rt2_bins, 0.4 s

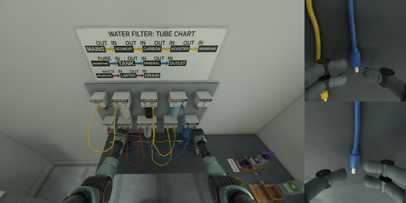R 516 -351 23, 4 -21 -98, 100 -4 5, 22, tips 0 -20 130, 12 19 130, -12 18 130. L 512 251 22, 4 22 -97, -100 -4 -5, 22, tips 0 20 129, 12 -19 130, -12 -19 131. Base. Head 0 41. Camera 136 0 861, 75 0 -66, 0 -100 0

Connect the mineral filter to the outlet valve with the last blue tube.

0 129 139 116 128 128 125 211 128 128 128 128 128 128 128 128 128 129 117 116 127 128 130 211 128 128 128 128 128 128 128 128 128 128 128 128 128 128
